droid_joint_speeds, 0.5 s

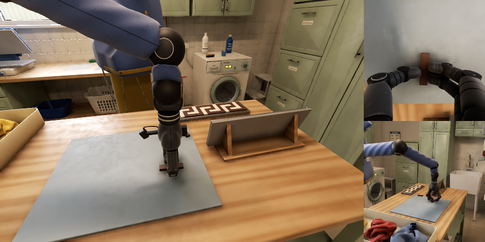R joints 102 34 -121 86 -66 10 -8, 862 -278 18, 1 -1 -100, -87 50 -1, 13, tips 0 -19 160, 15 17 161, -15 17 161. Torso joints 676. Camera 1202 -486 430, -69 51 -52, 60 80 -1

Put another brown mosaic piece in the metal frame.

[0.03, 0.01, 0.00, 0.03, -0.02, 0.01, -0.05, 1.00, 0.000, 0.006, -0.003, 0.000, -0.003, -0.001, 0.000, -0.004, -0.001, 0.000]
